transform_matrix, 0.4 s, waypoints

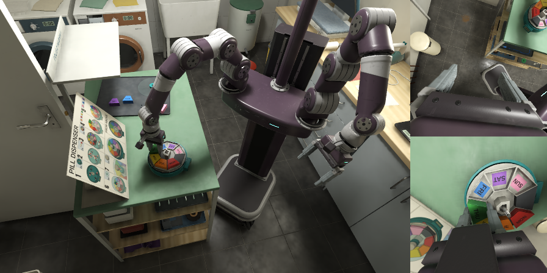R 461 -347 74, -1 0 -100, -28 96 0, 37. L 350 259 308, 33 -28 -90, -64 -77 1, 94. Base. Camera 912 165 1009, -54 -30 -79, -54 84 4
right matrix: -0.959 -0.285 -0.005 0.461 -0.285 0.959 -0.001 -0.347 0.006 0.000 -1.000 0.074; gripper: 0.037
left matrix: 0.698 -0.637 0.329 0.350 -0.570 -0.771 -0.284 0.259 0.434 0.011 -0.901 0.308; gripper: 0.094
base: 0.000 0.000 0.000

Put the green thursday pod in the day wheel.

right matrix: -0.959 -0.285 -0.004 0.460 -0.285 0.959 -0.002 -0.347 0.005 -0.001 -1.000 0.065; gripper: 0.027
left matrix: 0.697 -0.637 0.329 0.350 -0.570 -0.771 -0.284 0.259 0.435 0.011 -0.901 0.308
